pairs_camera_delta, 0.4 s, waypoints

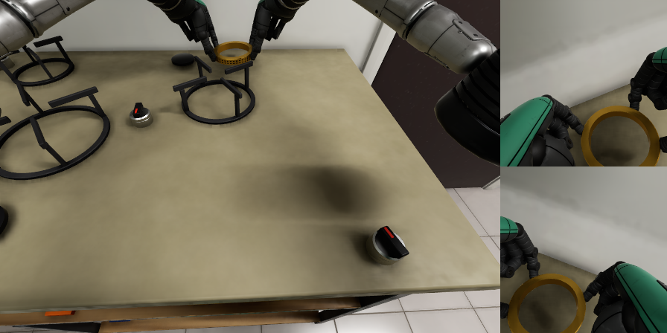R 5 -288 534, -39 59 71, -3 -78 63, 28, tips 11 18 124, 13 77 125, 7 44 73, -10 40 66, -22 39 59. L -85 -285 534, 37 58 72, 4 77 -64, 28, tips 9 -18 124, 13 -78 125, 7 -44 72, -10 -40 64, -22 -39 58. Base. Camera 284, 1 -63 -77

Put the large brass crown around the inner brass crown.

R: position x=+2 y=+21 z=-78 rotation rx=+0.1 ry=-0.6 rz=-0.1 grip=-3 thumb thumb_x=+4 thumb_y=+2 thumb_z=+0 index index_x=+2 index_y=-3 index_z=+0 middle middle_x=+0 middle_y=+0 middle_z=-1 ring ring_x=+0 ring_y=+0 ring_z=-1 little little_x=+0 little_y=+0 little_z=+0 | L: position x=+15 y=+19 z=-77 rotation rx=+0.2 ry=+0.6 rz=+0.1 grip=-15 thumb thumb_x=+7 thumb_y=-2 thumb_z=+1 index index_x=+2 index_y=+3 index_z=+0 middle middle_x=+0 middle_y=+0 middle_z=+0 ring ring_x=+0 ring_y=+0 ring_z=+0 little little_x=+0 little_y=+0 little_z=+1 | base forward=+0 left=+0 turn_left=+0.0
